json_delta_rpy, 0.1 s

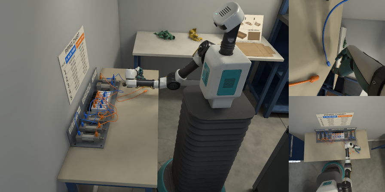R 367 -506 905, -75 -26 -60, 33 -95 0, 13, tips 15 27 124, 15 67 125, 7 43 74, -10 40 66, -21 39 60. Base. Camera 467 962 1864, -6 -79 -61, -100 6 2

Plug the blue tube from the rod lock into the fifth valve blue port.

{"arm": {"position": {"x": -5.3, "y": -2.8, "z": -4.9}, "grip": 0.13}}
